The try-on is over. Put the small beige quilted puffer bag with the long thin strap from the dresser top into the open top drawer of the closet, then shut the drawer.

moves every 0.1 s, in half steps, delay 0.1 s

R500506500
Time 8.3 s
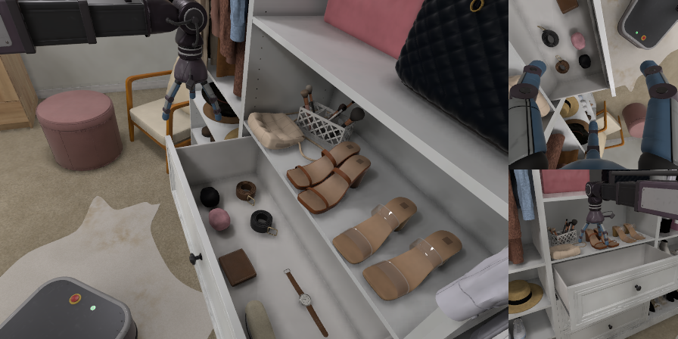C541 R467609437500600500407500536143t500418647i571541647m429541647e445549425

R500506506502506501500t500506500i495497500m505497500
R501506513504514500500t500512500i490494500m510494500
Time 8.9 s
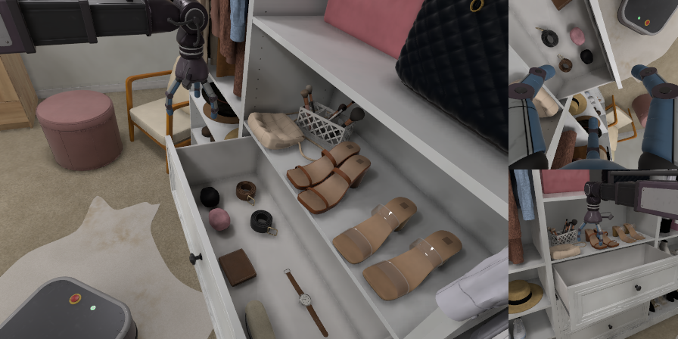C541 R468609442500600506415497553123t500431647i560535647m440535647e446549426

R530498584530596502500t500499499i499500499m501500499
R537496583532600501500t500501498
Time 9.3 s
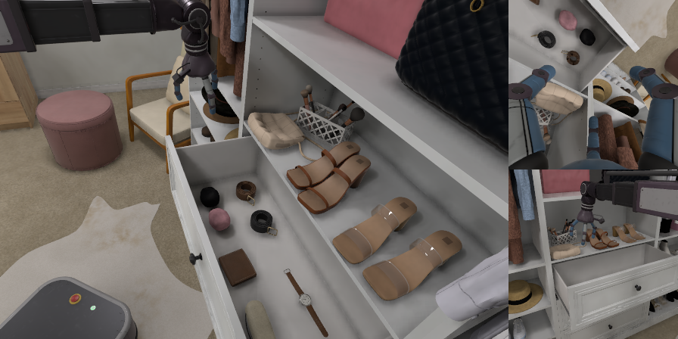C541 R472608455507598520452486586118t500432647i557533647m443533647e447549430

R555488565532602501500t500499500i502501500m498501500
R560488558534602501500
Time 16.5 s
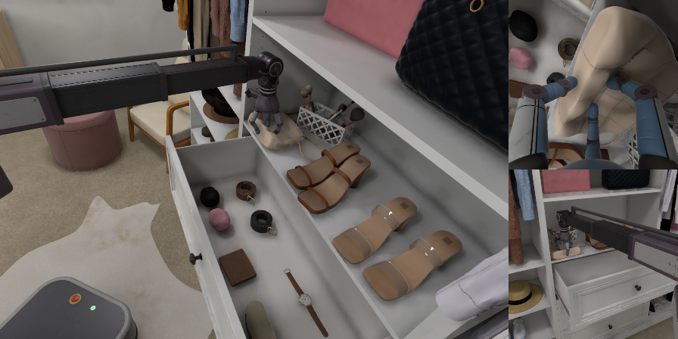C541 R527651485510599504592490537049t500465647i527515647m473516647e500591469

Rt500506500i495497500m505497500
Rt500506500i495497500m505497500
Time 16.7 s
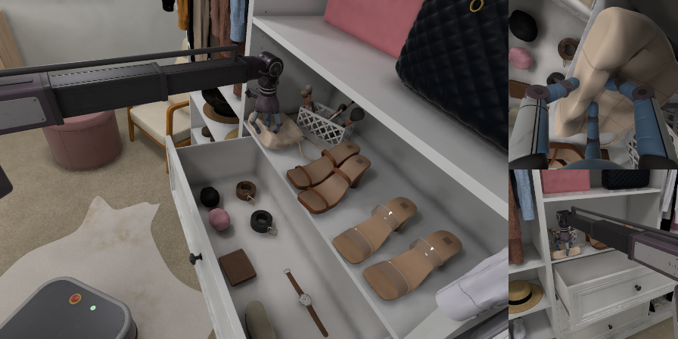C541 R527651485510599504592490537043t500469647i524514647m475514647e500591469

Rt500506499i495497499m505497499
Rt500506499i494497499m506497499
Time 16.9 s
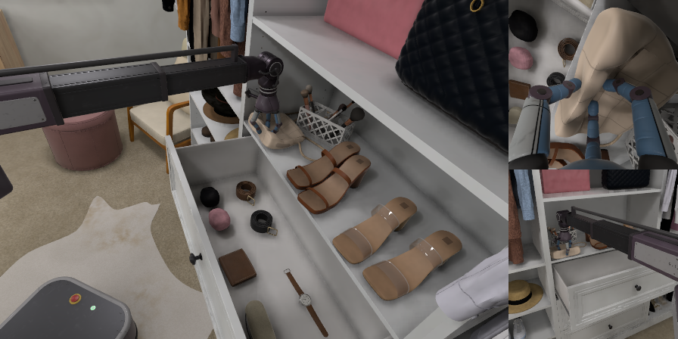C541 R527651485510599504592490537036t500472647i521512647m478513647e500591469

Rt500506500i495497500m505497500
Rt500505500i496498500m504497500
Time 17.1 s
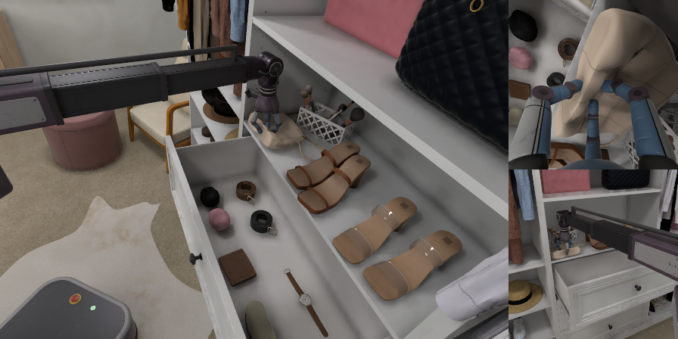C541 R527651485510599504592490537029t500475647i518510646m481511647e500591469

Rt500505500i496497500m504497500
Rt500506500i495497500m505497500
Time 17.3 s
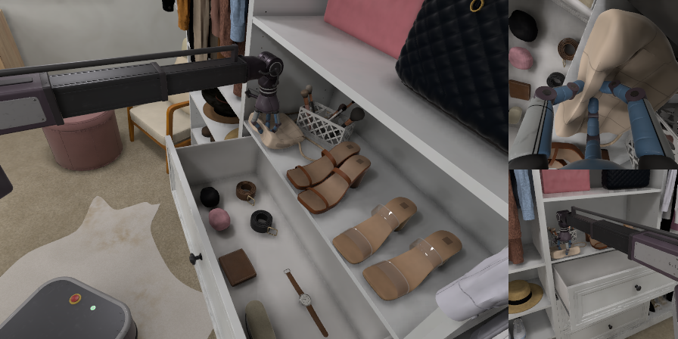C541 R527651485510599504592490537024t500478647i516509647m483509647e500591469

Rt500506500i495497500m505497500
Rt500506500i495497500m505497500
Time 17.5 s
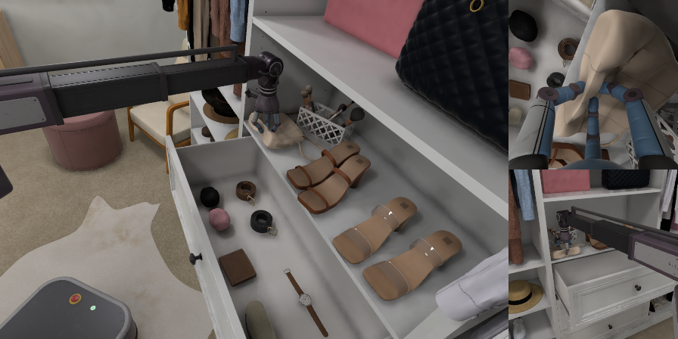C541 R527651485510599504592490537018t500481647i513508647m486508647e500591469

Rt500506499i495497499m505497499
Rt500506499i495497499m505497499
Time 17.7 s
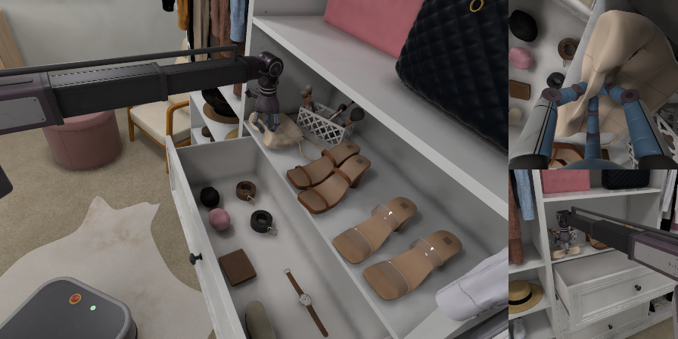C541 R527651485510599504592490537012t500484647i511506647m489506647e500591469

Rt500506500i495497500m505497500
Rt500505500i496497500m504498500
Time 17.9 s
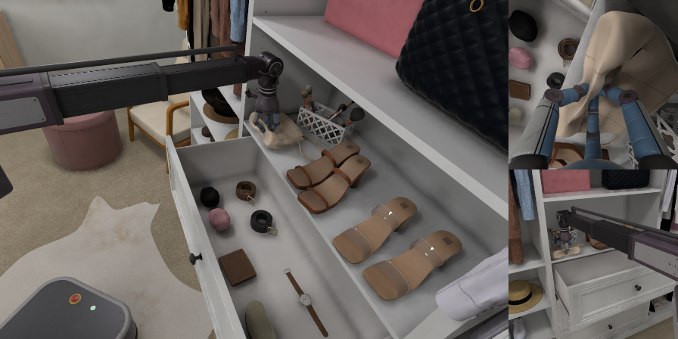C541 R527651485510599504592490537006t500487647i508505647m491505647e500591469

Rt500506500i495497500m505497500
Rt500507499i494497499m506496499
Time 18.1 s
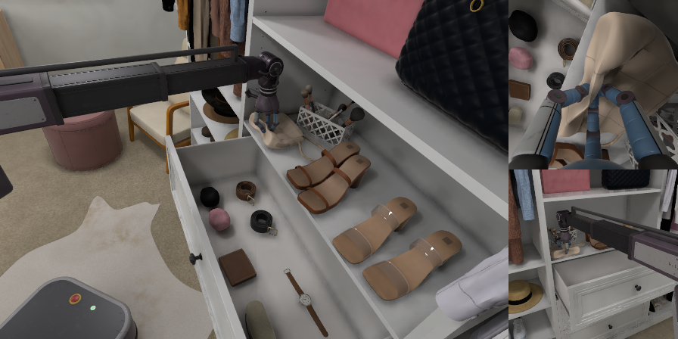C541 R527651485510599504592490537003t500489648i507504648m492505648e500591469

Rt500508499i493496499m507496499
Rt500509495i490494494m510494494
